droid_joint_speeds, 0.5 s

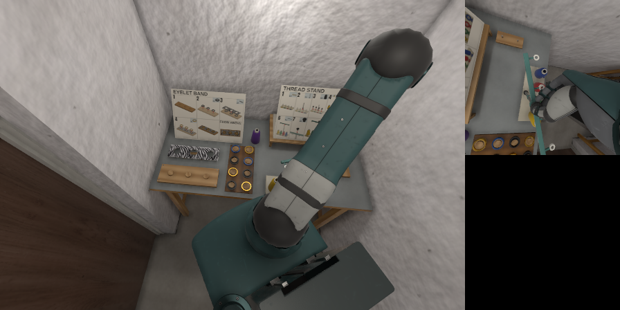R joints 66 39 119 22 90, 265 -376 310, 55 25 -80, -72 -34 -60, 10, tips 15 34 123, 21 59 125, 4 60 125. Torso joints 917. Base. Camera 0 142 1073, 46 -23 -86, -44 -90 0

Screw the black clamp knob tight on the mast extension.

[-0.19, -0.07, 0.17, -0.10, 2.35, 1.00, 0.000, 0.000, 0.000, -0.002, 0.003, -0.001, 0.000, 0.000, 0.000, 0.000, 0.000, 0.000, 0.000]
